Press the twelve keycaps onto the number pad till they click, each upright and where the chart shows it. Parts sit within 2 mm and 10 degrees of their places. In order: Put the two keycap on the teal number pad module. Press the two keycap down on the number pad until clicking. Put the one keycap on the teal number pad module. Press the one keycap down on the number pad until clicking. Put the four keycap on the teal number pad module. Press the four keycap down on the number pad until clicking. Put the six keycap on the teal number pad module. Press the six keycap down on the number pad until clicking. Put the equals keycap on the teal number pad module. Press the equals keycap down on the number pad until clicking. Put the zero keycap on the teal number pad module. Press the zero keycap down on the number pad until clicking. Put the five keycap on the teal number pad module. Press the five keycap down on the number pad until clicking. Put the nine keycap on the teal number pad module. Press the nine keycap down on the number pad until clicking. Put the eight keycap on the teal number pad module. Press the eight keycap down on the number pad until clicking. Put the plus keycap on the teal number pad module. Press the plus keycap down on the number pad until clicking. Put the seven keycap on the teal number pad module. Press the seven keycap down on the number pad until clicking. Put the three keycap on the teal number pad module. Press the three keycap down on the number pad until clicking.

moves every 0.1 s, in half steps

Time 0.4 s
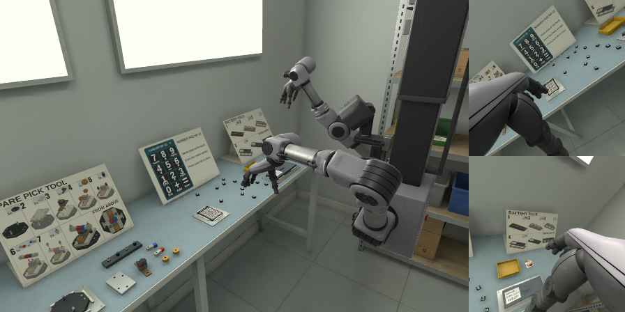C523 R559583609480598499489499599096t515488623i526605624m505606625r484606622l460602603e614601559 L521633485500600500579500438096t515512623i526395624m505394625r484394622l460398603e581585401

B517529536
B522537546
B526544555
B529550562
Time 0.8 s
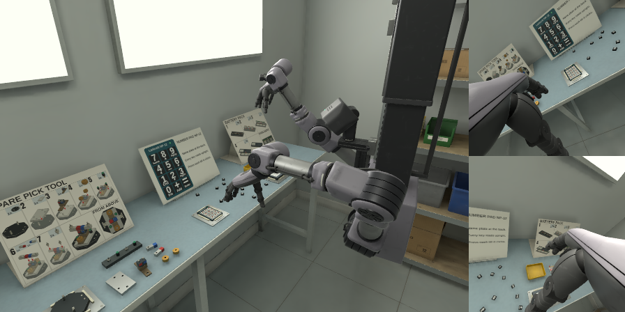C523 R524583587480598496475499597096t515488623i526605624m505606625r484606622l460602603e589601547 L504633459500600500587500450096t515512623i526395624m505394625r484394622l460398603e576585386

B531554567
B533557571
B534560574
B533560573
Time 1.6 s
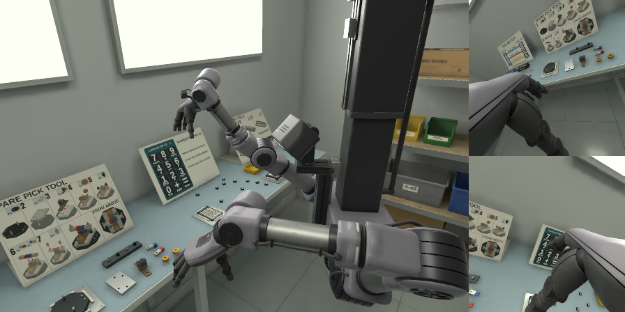C523 R447583501483598488439499579096t515488623i526605624m505606625r484606622l460602603e522601490 L479633376499600500599501488096t515512623i526395624m505394625r484394622l460398603e574585337

B521535544
B516526533
B511517523
B505508511
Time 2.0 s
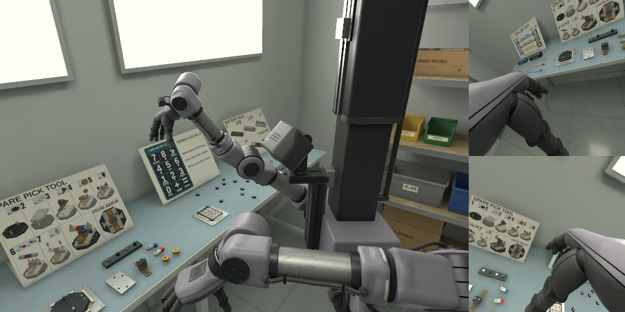C523 R435583478484598487432499573096t515488623i526605624m505606625r484606622l460602603e509601471 L478633356500600500600500497096t515512623i526395624m505394625r484394622l460398603e577585325

hold
hold
hold
hold
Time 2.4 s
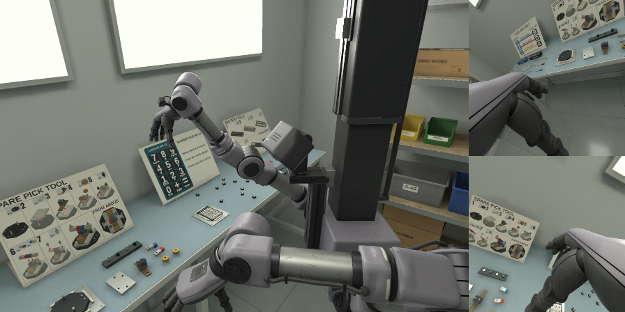C523 R435583479484598487432499573096t515488623i526605624m505606625r484606622l460602603e509601471 L479633357500600500600500497096t515512623i526395624m505394625r484394622l460398603e577585325

hold
hold
hold
hold
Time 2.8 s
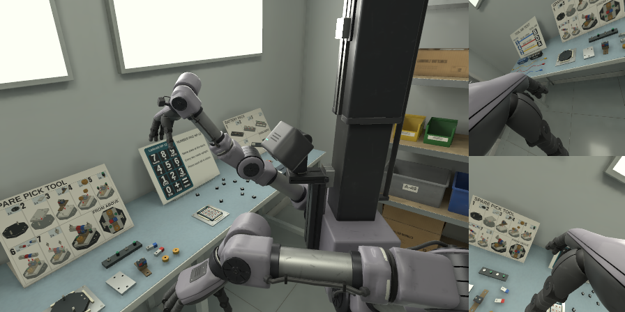C523 R435583479484598487432499573096t515488623i526605624m505606625r484606622l460602603e508601470 L478633357500600500600500497096t515512623i526395624m505394625r484394622l460398603e577585325

R500494500e500496500 L500494500
R500488500e500488500 L500488500e500488500
R500482500e500482500 L500482500e500482500
R500476500e500476500 L500476500e500476500
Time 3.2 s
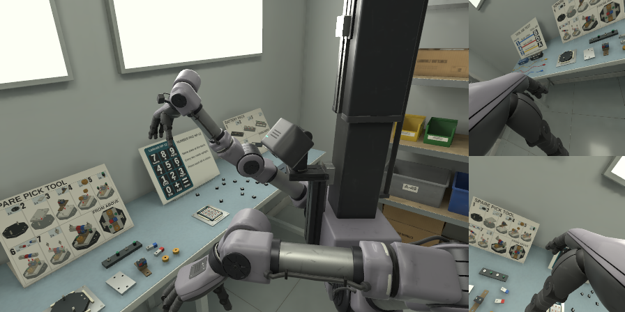C523 R435580479484598487432499573096t515488623i526605624m505606625r484606622l460602603e509599470 L478630357500600500600500497096t515512623i526395624m505394625r484394622l460398603e577583325

R500468500e500468500 L500468500e500468500
R500462500e500462500 L500462500e500462500
R500456500e504452500 L500456500e500458500
R500450500e514440500 L500452500e500456502
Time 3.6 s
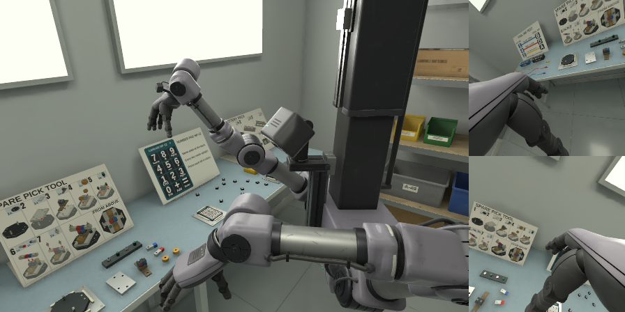C523 R435572479484598487432499573096t515488623i526605624m505606625r484606622l460602603e509590470 L478621357500600500600500497096t515512623i526395624m505394625r484394622l460398603e578575325

R500448500e524430501 L500450500e500456504
R500454500e510446501 L500454500e500456502
R500456500e502454500 L500456500e500456500
R498458500e496460500 L500458500e500458500
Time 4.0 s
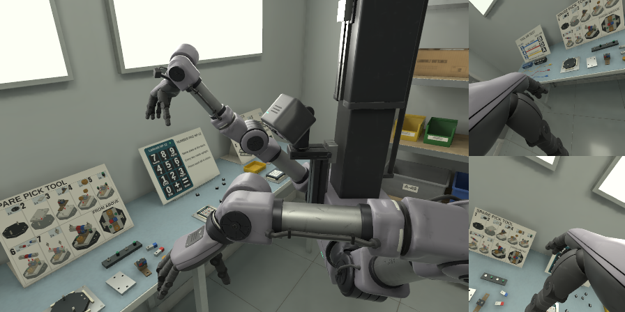C523 R435562479484598487432499573096t515488623i526605624m505606625r484606622l460602603e512578471 L478611357500600500600500497096t515512623i526395624m505394625r484394622l460398603e578566326

R500458500e498460500 L500460500e500458500
R500458500e500458500 L500458500e500458500
R498458500e504452500 L500458500e500458500
R500458500e498460500 L500458500e500458500
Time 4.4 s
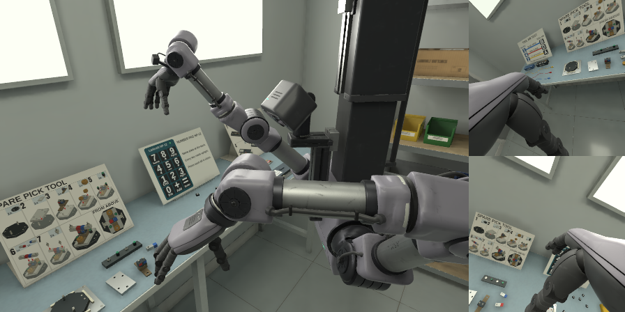C523 R435553479484598487432499573096t515488623i526605624m505606625r484606622l460602603e512569471 L478603357500600500600500497096t515512623i526395624m505394625r484394622l460398603e578557326

R500458500e500458500 L500458500e500458500
R500458500e500458500 L500458500e500458500
R500458500e498460500 L500460500e500458498
R500458500e502456500 L500458500e500458500
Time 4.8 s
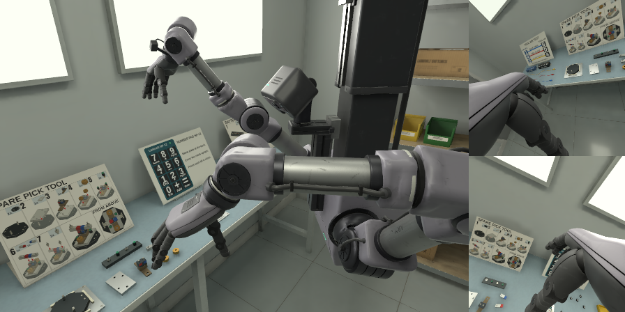C523 R435544479484598487432499573096t515488623i526605624m505606625r484606622l460602603e512560471 L478594357500600500600500497096t515512623i526395624m505394625r484394622l460398603e578548326

R500456500e504454500 L500456500e500458500
R500458500e498460500 L500460500e500458500
R498460500e492466499 L500460500e500458498
R500456500e500456500 L500456500e500456500
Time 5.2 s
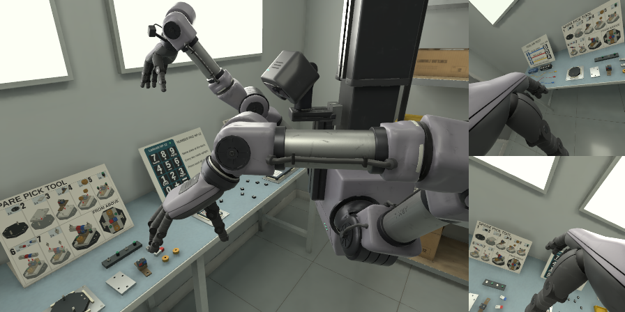C523 R435535479484598487432499573096t515488623i526605624m505606625r484606622l460602603e512551471 L478585357500600500600500497096t515512623i526395624m505394625r484394622l460398603e578539326

R500456500e504454500 L500456500e500458500
R500460500e500458500 L500458500e500458500
R500460500e496462500 L500460500e500458500
R500460500e496464500 L500460500e500458498
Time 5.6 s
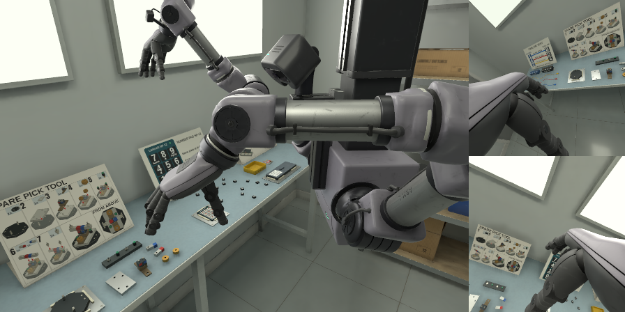C523 R435526479484598487432499573096t515488623i526605624m505606625r484606622l460602603e512542471 L478576357500600500600500497096t515512623i526395624m505394625r484394622l460398603e578530326

R500456500e504452500 L500458500e500458500
R500456500e502454500 L500456500e500456500
R500456500e502454500 L500456500e500456500
R498460500e498462500 L500458500e500458500
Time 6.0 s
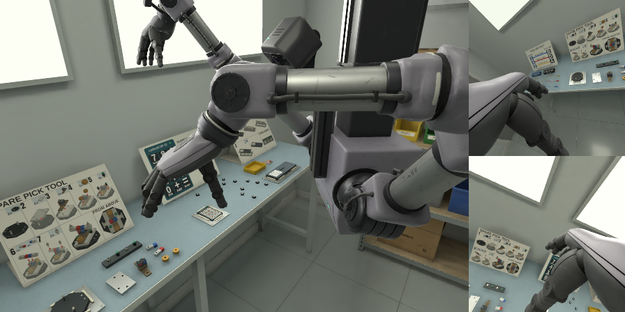C523 R435517479484598487432499573096t515488623i526605624m505606625r484606622l460602603e512533471 L478567357500600500600500497096t515512623i526395624m505394625r484394622l460398603e578521326

R500456500e502456500 L500456500e500458500
R500460500e494464499 L500460500e500458498
R500458500e494464499 L500460500e500458498
R500456500e500456500 L500456500e500456500
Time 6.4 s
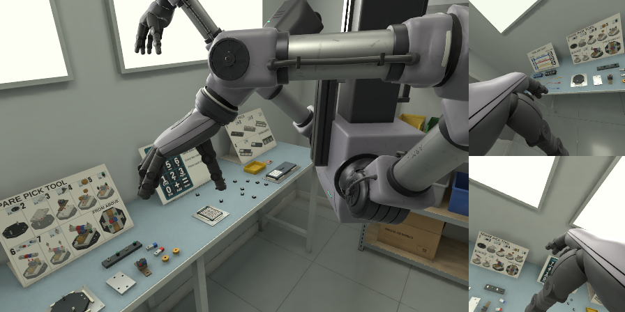C523 R435508479484598487432499573096t515488623i526605624m505606625r484606622l460602603e511525471 L478558357500600500600500497096t515512623i526395624m505394625r484394622l460398603e578512325

R500456500e500456500 L500456500e500456500
R500458500e500456500 L500458500e500458500
R500458500e502456500 L500456500e500458500
R500456500e502456500 L500456500e500458500
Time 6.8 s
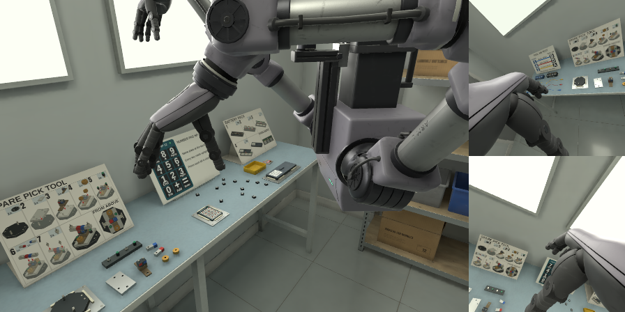C523 R435499479484598487432499573096t515488623i526605624m505606625r484606622l460602603e512515471 L478548357500600500600500497096t515512623i526395624m505394625r484394622l460398603e578503326

R500458500e498460500 L500458500e500458500
R500456500e500458500 L500458500e500458500
R500458500e502456500 L500458500e500458500
R500460500e498460500 L500460500e500458500
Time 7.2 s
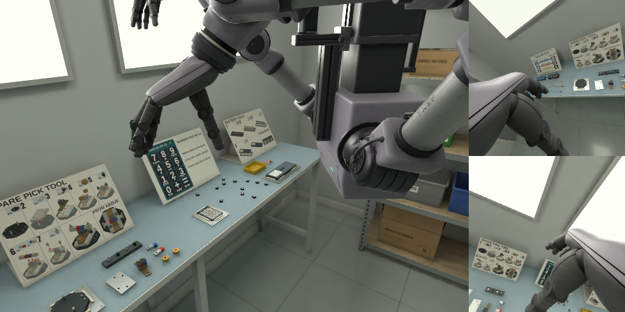C523 R435490479484598487432499573096t515488623i526605624m505606625r484606622l460602603e512506471 L478539357500600500600500497096t515512623i526395624m505394625r484394622l460398603e578494326

R500466500e486476500 L500464500e498462498
R500470500e476488499 L500472500e497464494
R500478500e482490498 L500478500e497472494
R500484500e492490499 L500484500e498482498
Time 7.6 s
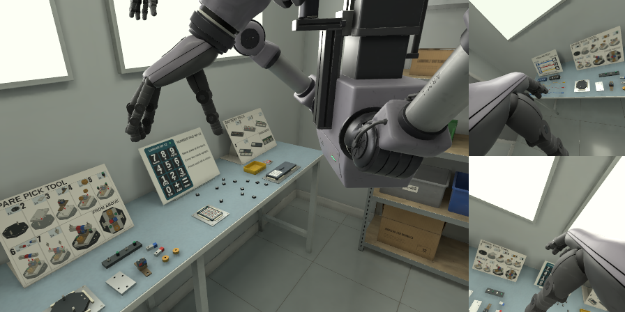C523 R435484479484598486432499573096t515488623i526605624m505606625r484606622l460602603e508502470 L478534357500600500600500497096t515512623i526395624m505394625r484394622l460398603e577486325

Re500492500 L500492500
hold
hold
R500498500m500499500
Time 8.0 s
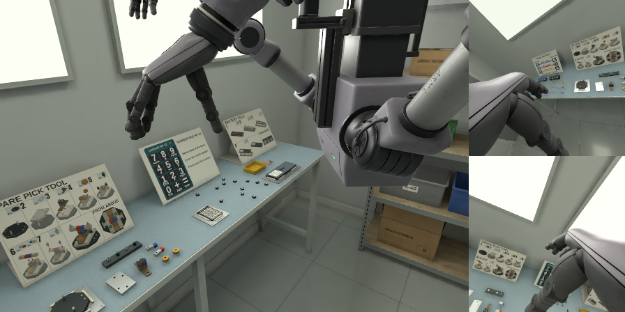C523 R435484479484598487432499573096t515488623i526605624m505606625r484606622l460602603e508501470 L478533357500600500600500497096t515512623i526395624m505394625r484394622l460398603e577485325

Rm500485500r501492501l500499501
Rm500453485r503462496l504480506
Rm500445465r505438470l511449497
Ri500499500m500459453r504448450l512439470
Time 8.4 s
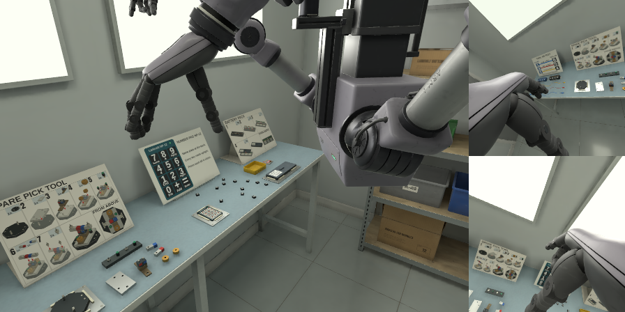C523 R435484479484598487432499573076t515488623i526605624m505553600r488552605l469563606e508501470 L478533357500600500600500497096t515512623i526395624m505394625r484394622l460398603e577485325

Rm500483465r501474455l507461452
Rr500496474l502487464
Ri500501500m500499495r500500491
Rr500500495l500500495
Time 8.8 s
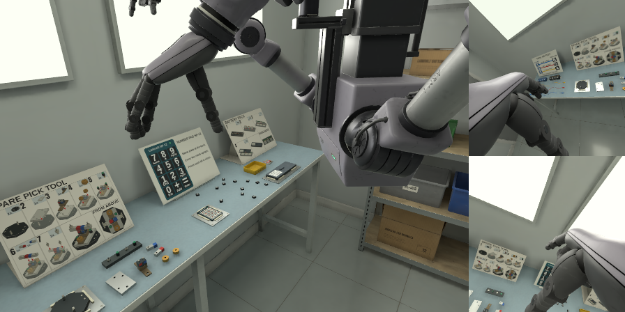C523 R435483479484598487432499573072t515488623i526605624m505544575r489540568l473537563e508501470 L478533357500600500600500497096t515512623i526395624m505394625r484394622l460398603e577485325

R494506503t500503501i499492501r500500498
R483518508498502500500t500507501i499488501
R464542516494506501500t500509501i499489500
R446566524490510501500t500510501i499491498
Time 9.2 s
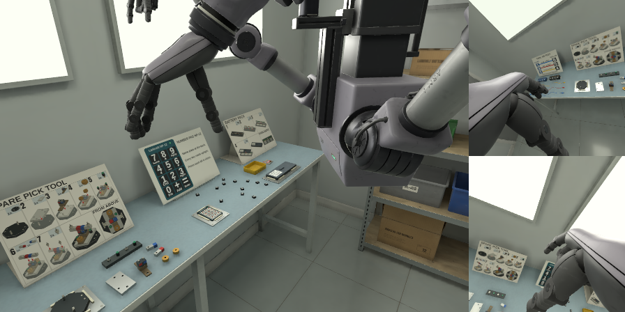C523 R430490481484597484434501575057t515496624i525592625m505544575r489540566l473537560e506504471 L478533357500600500600500497096t515512623i526395624m505394625r484394622l460398603e577485325

R431588534488512501500t500510498i499491493
R426602538488514501500t500511493i499490489
R428616542488514501500t500511489i499491487
R432622544488516501500t500510486i499491491
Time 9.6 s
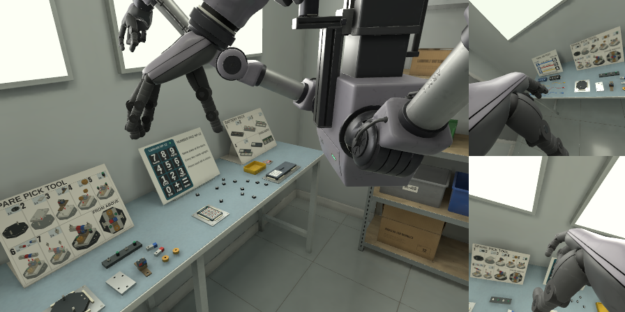C523 R414512489481596477442508581035t515511616i524578612m505544575r489540566l473537560e496520476 L478533357500600500600500497096t515512623i526395624m505394625r484394622l460398603e577485325

R440622545488516501500t500510490i499491495
R445628548490518501500t500510495i499490499
R453630547490518501500t500511499i499495500
R461632546492518501500t500506500i499495500
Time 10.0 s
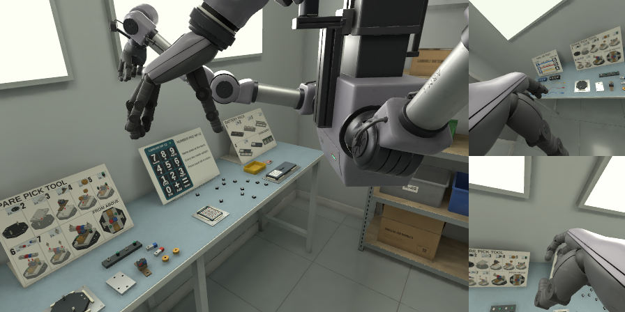C523 R403539499477593473452514587018t515523609i523569610m505544575r489540566l473537560e490539481 L478533357500600500600500497096t515512623i526395624m505394625r484394622l460398603e577485325

R469632548492518501500i500496500
R477632549494518503500
R485630550494518503500t500501500
R493630549496518500500t500502500i500499500
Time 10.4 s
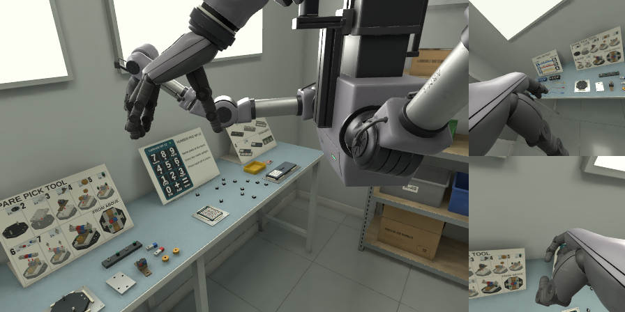C523 R399567509472592472464518592014t516525609i523565610m505544575r489540566l473537560e489560486 L478533357500600500600500497096t515512623i526395624m505394625r484394622l460398603e577485325

R499626550496518500500t500503500
R507626549498518502500t500501499i500498499
R515620549498518502500t500504498i499495498m500500498r500500498l500501498
R523620548500518502500t500499500i500501500m500500499r500501500l500501500
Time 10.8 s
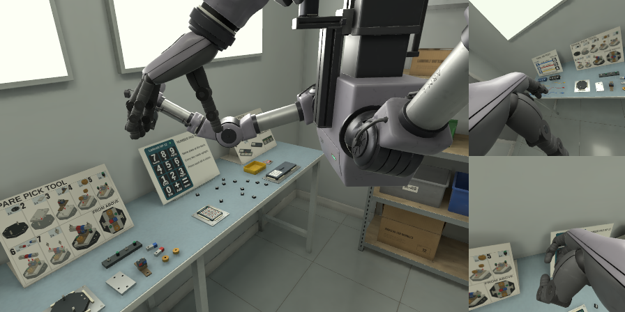C523 R401593520468591474476519595009t516528608i522561608m505544574r489540565l473538559e493580491 L478533357500600500600500497096t515512623i526395624m505394625r484394622l460398603e577485325

R529614549500516502500t500501500i500502501r500500501
R535610546500516502500m500500501r500500501l500500501
R541606546502516502500
R549604545502514502500
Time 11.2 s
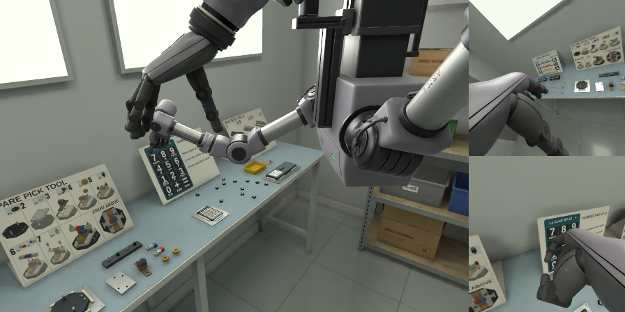C523 R409616530464591479487518598010t516529608i522564610m505544574r489540566l473538560e501598496 L478533357500600500600500497096t515512623i526395624m505394625r484394622l460398603e577485325

R555602544502514502500
R559596542502514502500
R565590539504512502500
R571588539504510504500
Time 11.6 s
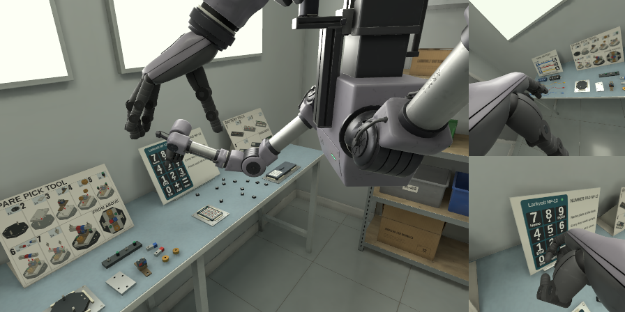C523 R422636539461591484496515599010t516529608i522564610m505544574r489540566l473538560e515614501 L478533357500600500600500497096t515512623i526395624m505394625r484394622l460398603e577485325

R575584538504510504500
R574580536504510502500
R578578534504508502500
R582576529504508504500
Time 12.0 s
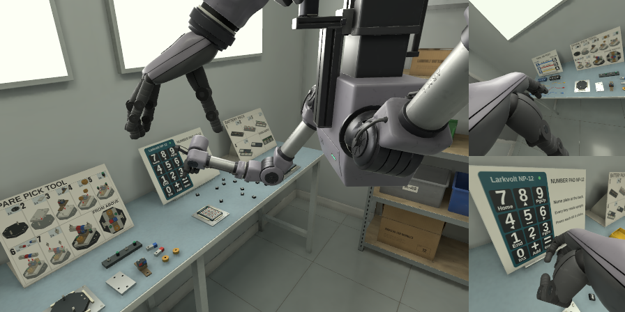C523 R438653546458590490502512599010t516529608i522564610m505544574r489540566l473538560e533627506 L478533357500600500600500497096t515512623i526395624m505394625r484394622l460398603e577485325

R583574527504506504500
R583570525504504502500
R587568523504504502500
R589566519504504504500
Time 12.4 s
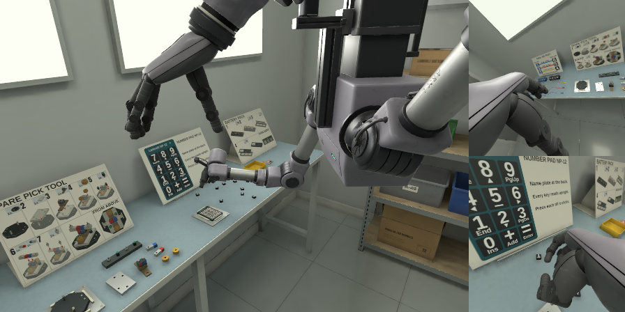C523 R456668552456589494505509599010t516529608i522564610m505544574r489540566l473538560e553634510 L478533357500600500600500497096t515512623i526395624m505394625r484394622l460398603e577485325

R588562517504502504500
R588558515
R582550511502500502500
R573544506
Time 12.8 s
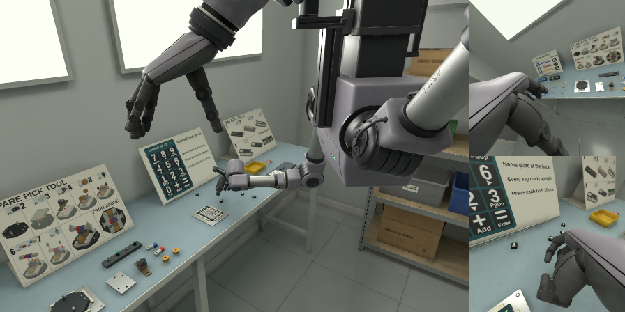C523 R474679554454589496505507600010t516529608i522564610m505544574r489540566l473538560e574636514 L478533357500600500600500497096t515512623i526395624m505394625r484394622l460398603e577485325

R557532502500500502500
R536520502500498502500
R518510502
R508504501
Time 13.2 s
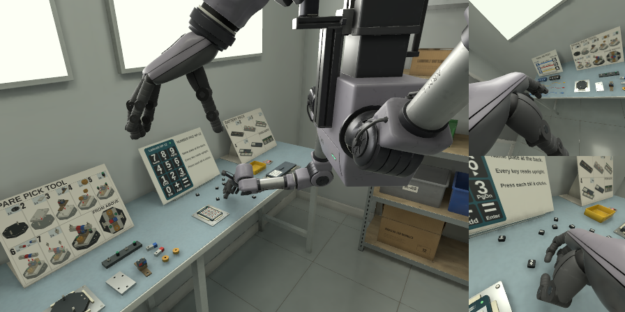C523 R481683554453588496504507600010t516529608i522564610m505544574r489540566l473538560e583635515 L478533357500600500600500497096t515512623i526395624m505394625r484394622l460398603e577485325

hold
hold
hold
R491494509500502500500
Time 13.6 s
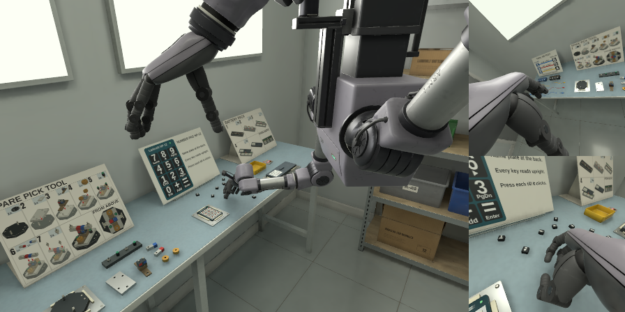C523 R481683554453588496504507600010t516529608i522564610m505544574r489540566l473538560e583635516 L478533357500600500600500497096t515512623i526395624m505394625r484394622l460398603e577485325

R480488520500504502500
R466488538500506502500
R461496546498506502500
R464506540498506502500
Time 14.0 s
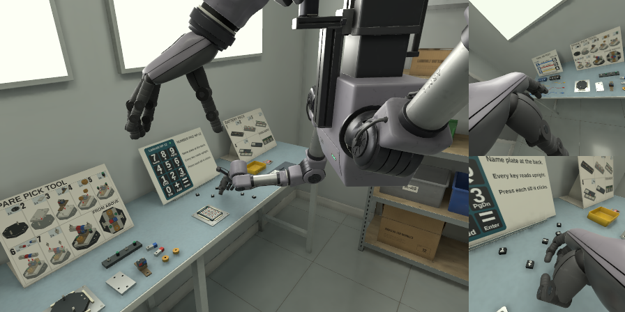C523 R474681563452588497508508599010t516529608i522564610m505544574r489540566l473538560e577634520 L478533357500600500600500497096t515512623i526395624m505394625r484394622l460398603e577485325

R479514526500504502500
R491512511
hold
R500500500
hold
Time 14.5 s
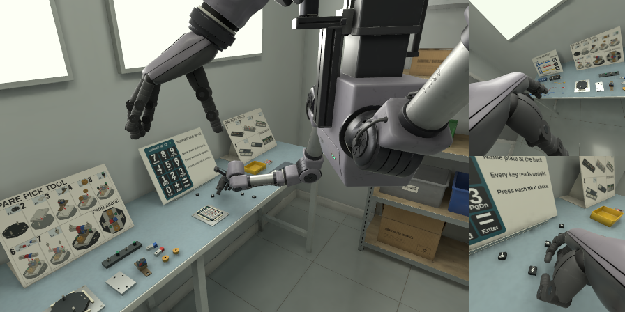C523 R472683565451587498509507599010t516529608i522564610m505544574r489540566l473538560e573634520 L478533357500600500600500497096t515512623i526395624m505394625r484394622l460398603e577485325

R498502500t500498500i500501500
R484510504500502500500t500497500i500503500
R472518505
R468520503500502500500
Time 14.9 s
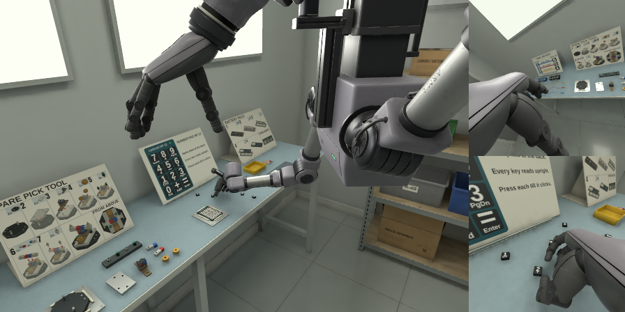C523 R468686566451587498510508599014t516526608i523567610m505544574r489540566l473538560e569634519 L478533357500600500600500497096t515512623i526395624m505394625r484394622l460398603e577485325

R476520503500502500500
R486518502
R494516501
R500516502
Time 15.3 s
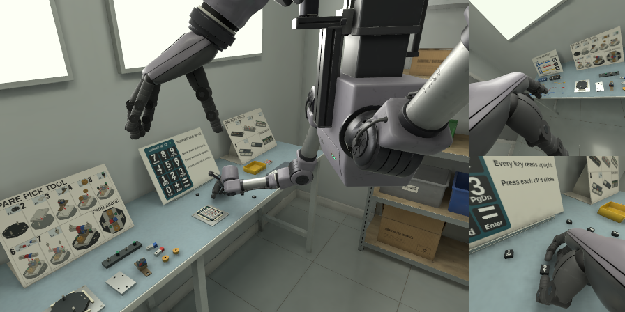C523 R466690566451587499511508599014t516526608i523567610m505544574r489540566l473538560e564634517 L478533357500600500600500497096t515512623i526395624m505394625r484394622l460398603e577485325

R500514500
R500508500
hold
hold
R500500500
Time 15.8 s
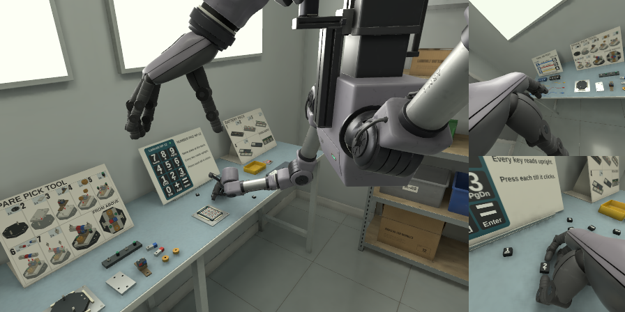C523 R466691566451587499511508599014t516526608i523567610m505544574r489540566l473538560e564634517 L478533357500600500600500497096t515512623i526395624m505394625r484394622l460398603e577485325

hold
R500504500
R500506500
R500506500
Rt500499501
Ri500501501
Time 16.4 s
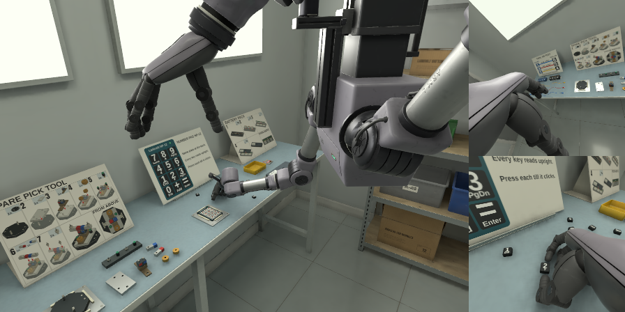C523 R466692566451587499511507599014t516526608i523567609m505544574r489540566l473538560e563634517 L478533357500600500600500497096t515512623i526395624m505394625r484394622l460398603e577485325

Rt499499501
Rt499501501i500499501
R500498500i500499500
R500494504t500504499i500497499m500500498r500500498l500500498
R498494504t501507498i500494497m500500497r500500497
Rt501504499i500496499m500500497r500500497l500500497
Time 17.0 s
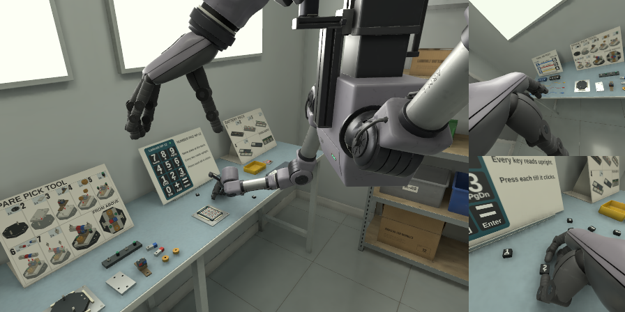C523 R466691567451587499511508599009t516529607i522563608m505544572r489540564l473538558e563634517 L478533357500600500600500497096t515512623i526395624m505394625r484394622l460398603e577485325

Rt500498501i500501501m500500502r500500502l500500501
Rt499500501i500499502
Rt499502501i499497501
Rt500504501
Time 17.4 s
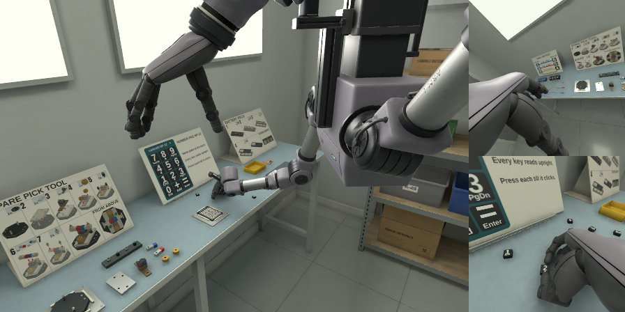C523 R466691567451587499511508599006t515531608i522561609m505544574r489540566l473538559e563634517 L478533357500600500600500497096t515512623i526395624m505394625r484394622l460398603e577485325

Rt500505500i500496500
Rt500500499i500499500
Rt500502499i500498499m500500499r500500499
Rt501504497i500495497m500500497r500500497l500500497
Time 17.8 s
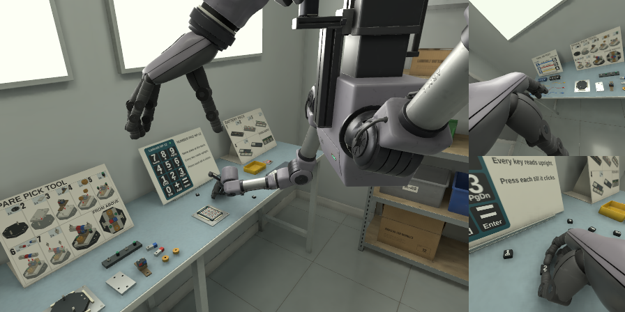C523 R466691567451587499511508599004t515532608i522559609m505544574r489540566l473538559e563634517 L478533357500600500600500497096t515512623i526395624m505394625r484394622l460398603e577485325

Rt501506498i500494497
Rm500500497r500500497
Rt501507498m500500497r500500497l500500498
R500498500i500493497m500500497l500500498
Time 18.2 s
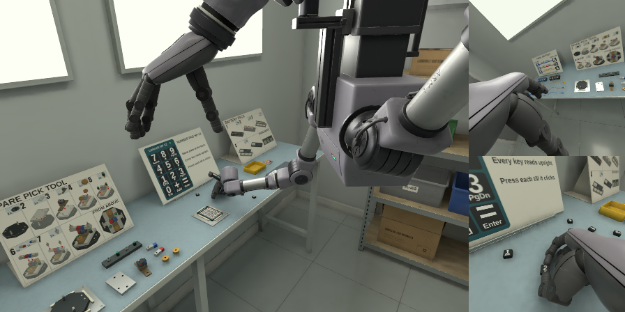C523 R466691567451587499511508599004t515533608i522559609m505544570r489540562l473538556e563634517 L478533357500600500600500497096t515512623i526395624m505394625r484394622l460398603e577485325

R500488500m500500497r500500497l500500498
R502476498
R502470486500492500500m500500497r500501497l500501498
R505470467500482498500
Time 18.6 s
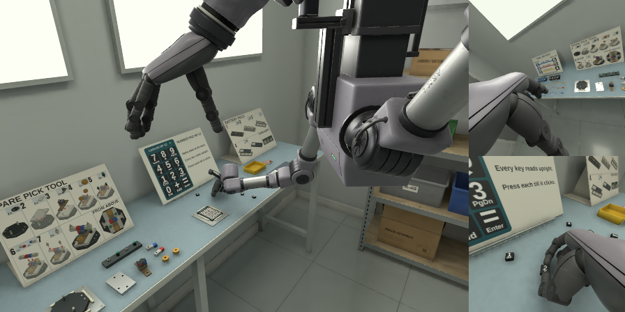C523 R466686566451587498509507599003t515533608i522559610m505544567r488541559l473538554e565634518 L478533357500600500600500497096t515512623i526395624m505394625r484394622l460398603e577485325

R506474441502464498500m500500497r500501498l500501498
R509476415502450498500
R512482392502438496500m500501498r500501498l500501499
R512486386500434496500
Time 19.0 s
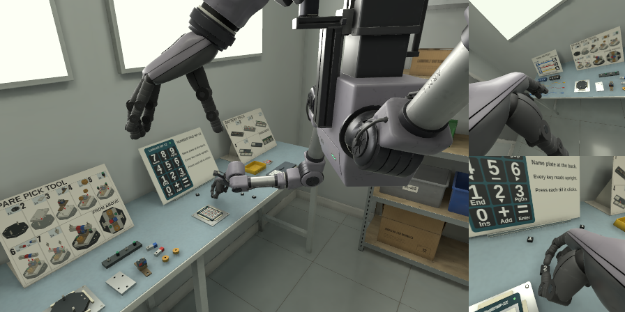C523 R468681549457589484477506597003t515533608i522559610m505544564r488542557l472539552e575636515 L478533357500600500600500497096t515512623i526395624m505394625r484394622l460398603e577485325

R508492392500436498500
R509500413500446498500
R505510435500460500500
R503518457500474500500
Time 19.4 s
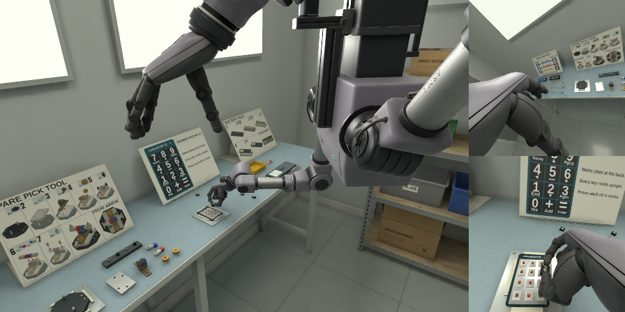C523 R470681529467590470442506581004t515533608i522559610m505545563r488542556l472540551e581637509 L478533357500600500600500497096t515512623i526395624m505394625r484394622l460398603e577485325

R502516480
hold
hold
hold
